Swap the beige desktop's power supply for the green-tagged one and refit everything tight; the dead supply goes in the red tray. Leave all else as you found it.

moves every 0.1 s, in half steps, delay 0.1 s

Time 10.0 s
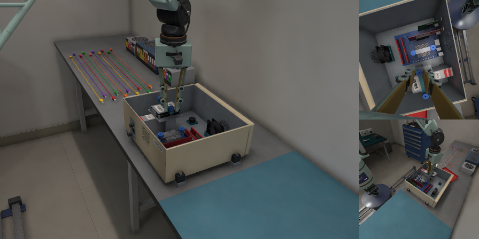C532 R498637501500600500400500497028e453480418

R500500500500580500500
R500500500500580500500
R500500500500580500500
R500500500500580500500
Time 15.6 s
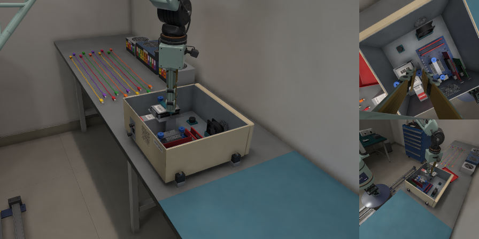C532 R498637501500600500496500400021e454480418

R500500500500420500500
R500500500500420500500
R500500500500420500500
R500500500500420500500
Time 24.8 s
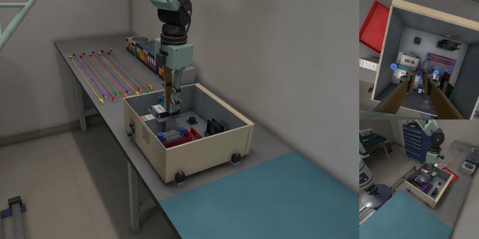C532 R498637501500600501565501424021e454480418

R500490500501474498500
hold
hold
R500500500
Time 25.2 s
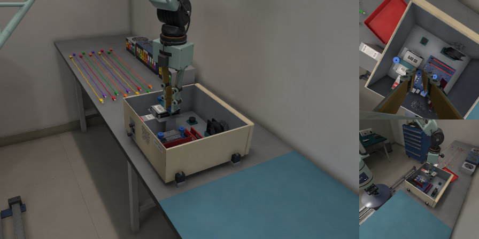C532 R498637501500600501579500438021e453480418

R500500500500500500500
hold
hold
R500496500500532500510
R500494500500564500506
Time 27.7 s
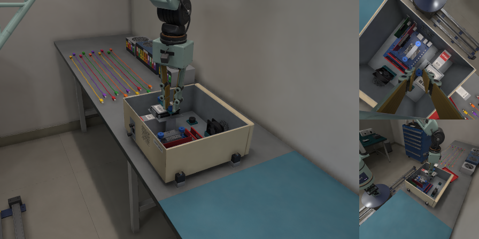C532 R498637501500600500415500553028e453480418

R500500500500580500500
R500500500500580500500
R500502500500580500500
R500500500500580500500
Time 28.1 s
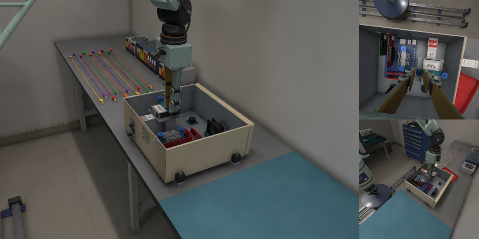C532 R498637501500600501460499592028e453480418

R500500500500580500500
R500500500500580500500
R500500500500580500500
R500502500499580502500
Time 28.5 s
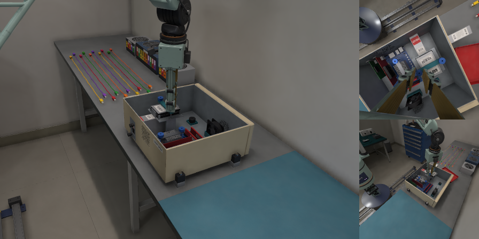C532 R498637501501600500520499598028e453480418

R500502500499580502500
R500500500502580501500
R500500500500580500500
R500498500500580500500
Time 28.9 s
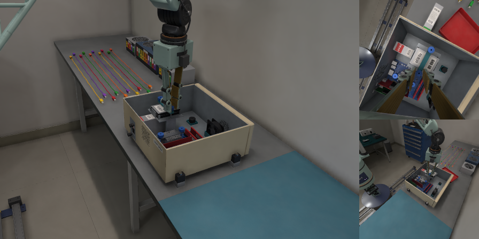C532 R498637501500600501572500569028e454480418

R499500502500578500500
R500500500500580500500
R500502500500580500500
R500502500500580500500
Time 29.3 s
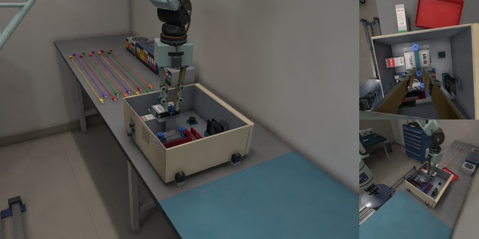C532 R498637501500600500599500516028e454480418

R500500500500578500489
R500500500500532500500
R500500500500468500500
R500500500500428500500
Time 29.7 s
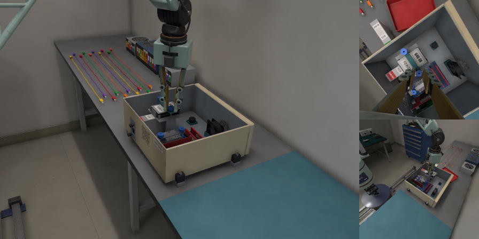C532 R498637501500600500598500481023e454481418

R500500500500418500500
R500500500500420500500
R500500500500420500492
R500500500500420500500
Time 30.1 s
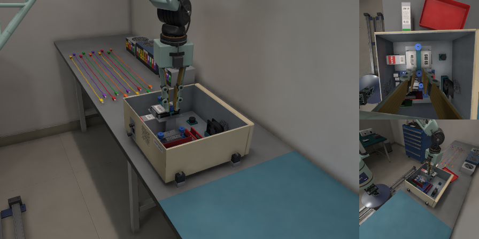C532 R498637501500600500592500540022e454481418

R500500500500420500500
R500500500500420500500
R500500500500420500500
R500500500500420500500
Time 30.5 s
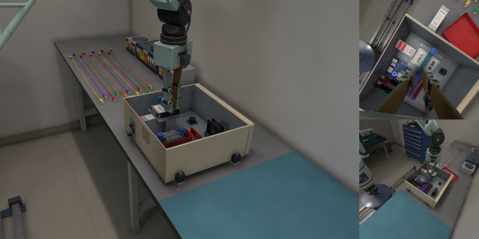C532 R498637501500600500552500585022e454481418

R500500500501420498500
R500500500501420498500
R500500500500420500500
R500500500500420500500
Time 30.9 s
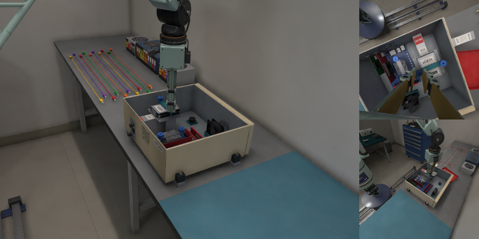C532 R498637501500600501495499600022e453480418

R500500500500420500500
R500500500501420498500
R500500500500420500500
R500500500500420500500
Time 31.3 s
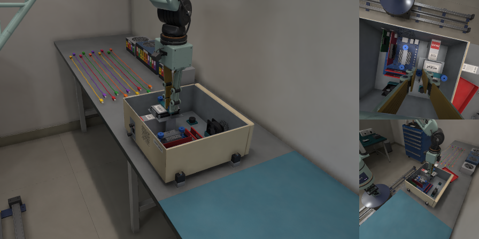C532 R498637501500600501439499579022e454480418

R500500500499420497500
R500500500501420498500
R500500500501420498500
R500500500500420500500
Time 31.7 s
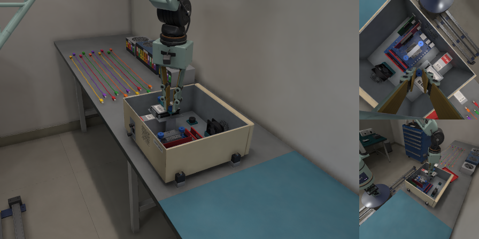C532 R498637501500600501405500530022e454480418

R500500500498420499500
R500500500498420499500
R500500500500420500500
R500498500502420501500
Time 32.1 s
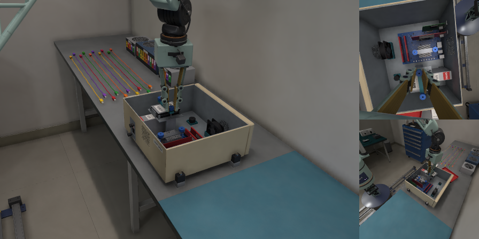C532 R498637501500600500404500470022e454481419

R500498500501420498500
R500498500501420498500
R500498500501420498500
R500498500500420500500
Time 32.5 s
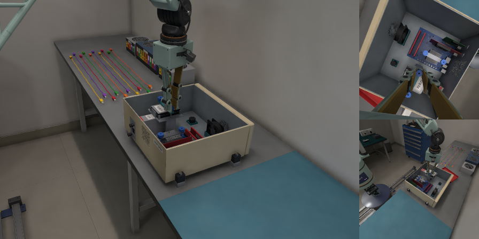C532 R498637501500600500438500421022e454480418

R500498500500420500500
R500498500501420498500
R500498500501420498500
R500498500500420500500
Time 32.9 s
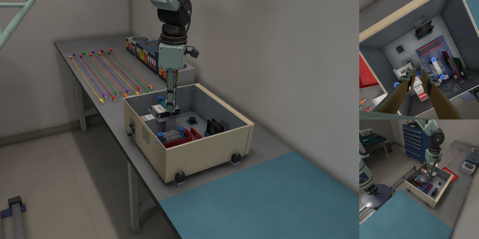C532 R498637501500600501494501400022e454480418

R500496500500420500500
R500494500500420500500
R500492500501420498500
R500490500500420500500
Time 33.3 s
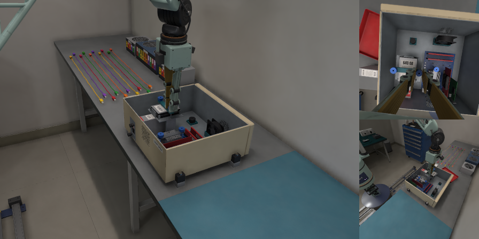C532 R498637501500600500552500415022e454480418

R500490500501438498500
R500490500500470500500
hold
hold
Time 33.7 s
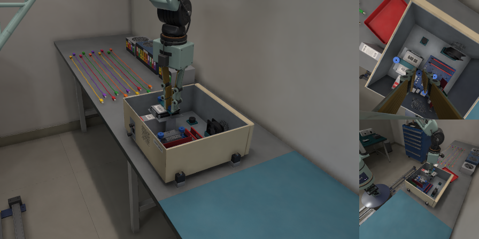C532 R498637501500600501579501438022e454480418

R500500500
hold
hold
hold
R500496500501530498510
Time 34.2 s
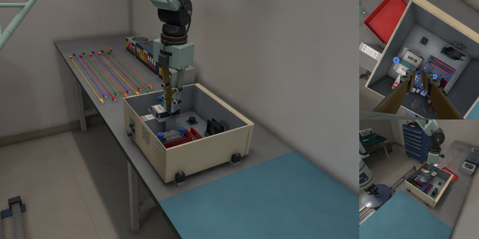C532 R498637501500600500579501438022e454481418

R500494500500560500506
R500492500500572500500
R500490500500576500500
R498498499500580500500
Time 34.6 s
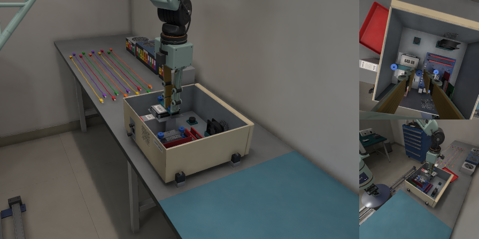C532 R498636501500600500552500415028e453480418

R500504500500580500500
R500502500500580500500
R498500499500580500500
R500500500499580502500
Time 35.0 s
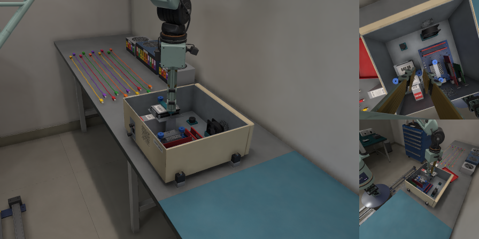C532 R498636501500600500495501400028e453480418

R500502500499580502500
R500502500500580500500
R500500500500580500500
R500500500500580500500
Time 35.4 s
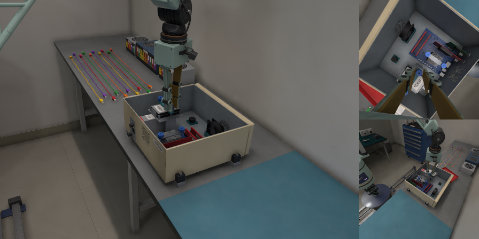C532 R498636501500600500439500421028e453480418

R500500500500580500500
R500500500500580500500
R500500500500580500500
R500502500500580500500
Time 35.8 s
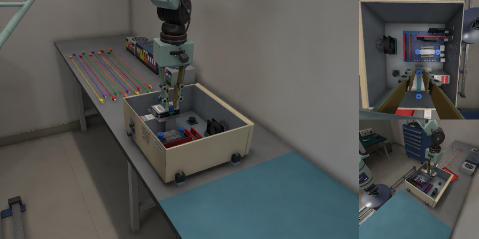C532 R498636501500600500405500470028e453480418

R500500500500580500500
R500500500500580500500
R500500500502580501500
R500500500502580501500
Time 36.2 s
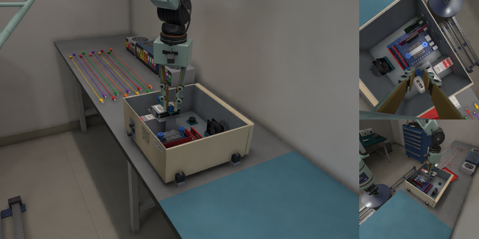C532 R498636501500600500404500529028e453480418

R500500500500580500500
R500502500499580502500
R498502499499580502500
R501500498500580500500
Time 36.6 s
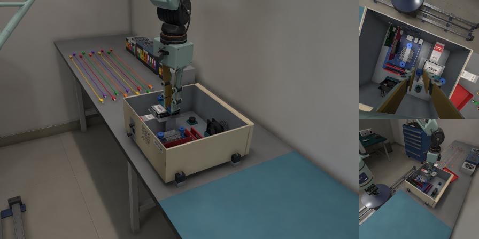C532 R498636501500600501438500579028e453480418

R500500500500580500500
R500500500500580500500
R500500500500580500500
R500500500500580500500
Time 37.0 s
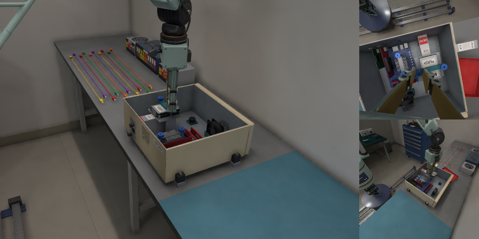C532 R498637501500600500494500600028e453480418

R500502500500578500500
R500502500500578500500
R500500500500580500500
R500500500500580500500
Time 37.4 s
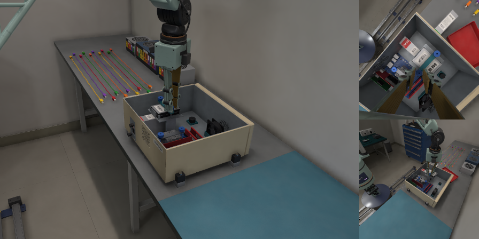C532 R498637501500600500551500586028e453480418

R500500500502580501500
R499500502502580501500
R500500500500580500500
R500502500500580500500
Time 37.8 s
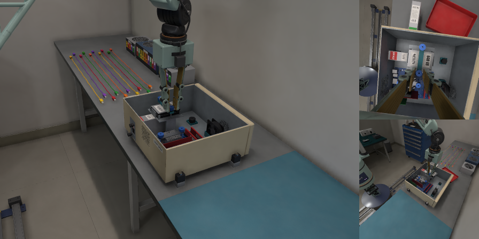C532 R498637501500600501591499541028e453480418

R500502500500580500500
R500498500500580500500
R500500500500544500489
R500500500500480500500
